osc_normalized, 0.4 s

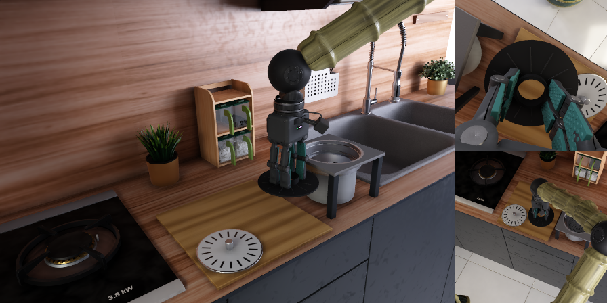R 762 -157 142, 1 0 -100, 5 100 0, 46. Camera 370 449 507, 63 -67 -39, -74 -67 -6

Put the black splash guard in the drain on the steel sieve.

[-0.017, -0.418, 0.252, 0.000, 0.000, 0.000, 0.36]
